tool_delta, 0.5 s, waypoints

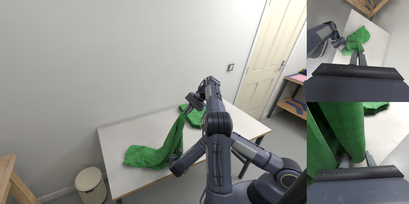R 177 942 734, 22 53 82, 97 0 -26, 44. L 181 566 740, -55 83 -5, -58 -34 74, 5. Base. Camera 1016, 0 55 84, 100 1 0

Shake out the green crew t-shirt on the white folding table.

R500500500500499500480 L500500499500500500495 B500500500
